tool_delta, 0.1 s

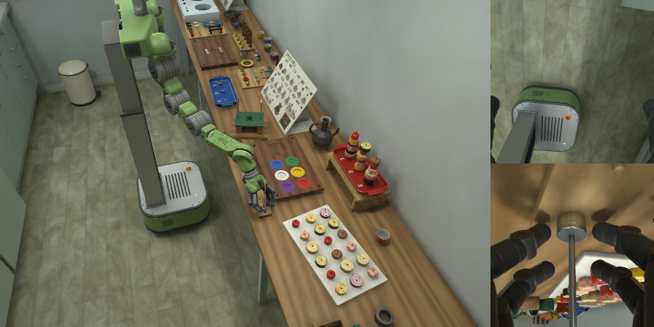R 87 1244 974, 38 82 -42, 75 0 67, 33, tips 19 -24 147, 18 24 147, -18 24 147, -18 -24 146. L -630 1207 2400, 0 100 0, 92 0 38, 126, tips 18 74 147, 18 -74 147, -18 -74 147, -18 74 147. Base. Camera 2141, 0 71 70, 100 0 0

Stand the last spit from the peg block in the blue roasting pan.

R500500506500500500501t499500500i500500500m500499500r500499501 L500500500
